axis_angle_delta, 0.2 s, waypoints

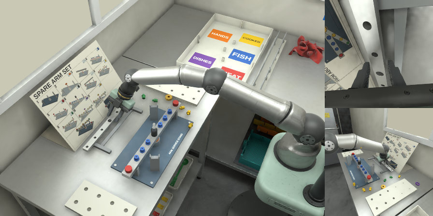R 810 168 23, 28 42 -86, -96 6 -28, 36. Camera 168 891 1089, 32 -60 -73, -88 -48 0

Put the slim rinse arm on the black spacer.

position: 0.0 0.0 0.0; gripper: 0.0
